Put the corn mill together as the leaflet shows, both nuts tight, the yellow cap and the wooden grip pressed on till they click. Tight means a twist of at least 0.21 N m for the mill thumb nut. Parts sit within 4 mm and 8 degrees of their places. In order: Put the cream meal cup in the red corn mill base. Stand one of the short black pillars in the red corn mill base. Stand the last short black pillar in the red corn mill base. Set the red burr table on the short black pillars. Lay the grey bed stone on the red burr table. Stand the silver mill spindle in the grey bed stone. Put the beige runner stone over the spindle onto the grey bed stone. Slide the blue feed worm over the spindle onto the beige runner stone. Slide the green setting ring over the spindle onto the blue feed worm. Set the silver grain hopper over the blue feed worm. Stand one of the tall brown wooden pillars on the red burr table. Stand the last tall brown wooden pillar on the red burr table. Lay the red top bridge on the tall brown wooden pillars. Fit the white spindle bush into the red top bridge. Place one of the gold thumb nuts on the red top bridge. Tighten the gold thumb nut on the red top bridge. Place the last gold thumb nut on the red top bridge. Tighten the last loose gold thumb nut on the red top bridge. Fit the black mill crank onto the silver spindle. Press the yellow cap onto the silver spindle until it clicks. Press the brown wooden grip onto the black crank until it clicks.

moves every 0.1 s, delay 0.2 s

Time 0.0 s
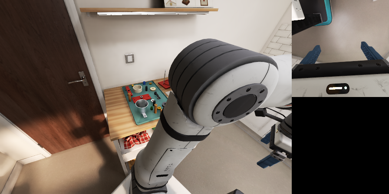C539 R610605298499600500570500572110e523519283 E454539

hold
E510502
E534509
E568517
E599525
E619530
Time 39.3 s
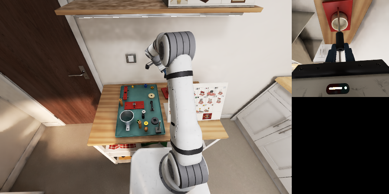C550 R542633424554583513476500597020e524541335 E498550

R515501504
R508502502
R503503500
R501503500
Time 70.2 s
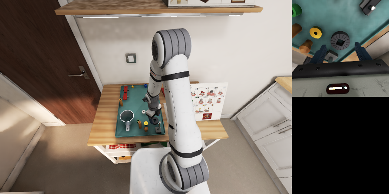C550 R518684351513598488567500574076e518537330 E498550

hold
hold
R501500500
R501500501
hold
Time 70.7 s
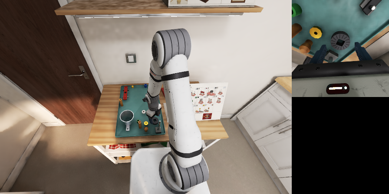C550 R518684351513598488567500574076e518537330 E498550

hold
hold
R500508499
R500516499
R500518500
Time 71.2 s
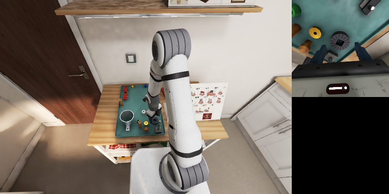C550 R518684351513598488567500574076e518538330 E498550

R500514500
R500507500
R500502500
hold
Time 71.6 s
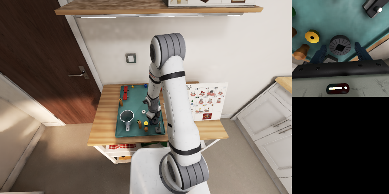C550 R518690351513598488567500574076e517542335 E498550

R500500500500501500460
R500499500500501500460
R500499500500500500460
R500500500500499500460
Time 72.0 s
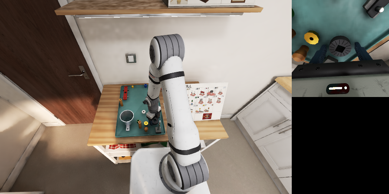C550 R518691351513598488567500574076e517543336 E498550

R500500500500500500460
R500500500500500500490
R500500500500500500490
R500500500500500500490
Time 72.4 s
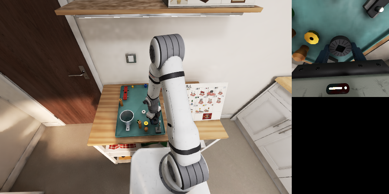C550 R518691351513598488567500574056e517543336 E498550

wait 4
R500490500
R501479500
R504465502500502500500
R508456504500504500500
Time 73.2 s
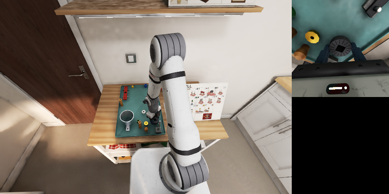C550 R518688351513598488567500574056e517542334 E498550

R512450507500507500500
R515448509500509500500
R517447511500509500500
R518448512499509500500
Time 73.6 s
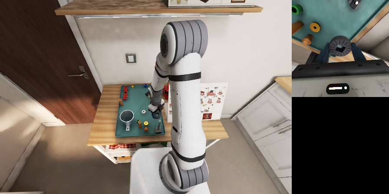C550 R522669354512598488572500569056e523530322 E498550

R519448513499511500500
R520449514500512500500
R522451516500514499500
R523453519500515499500
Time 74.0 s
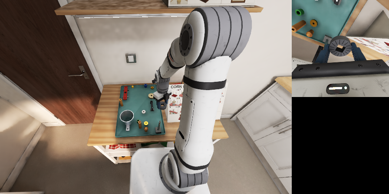C550 R529647359509598485582501557056e531521307 E498550

R524456523500517500500
R525459526500518500500
R525466528499519500500
R524475529499519499500
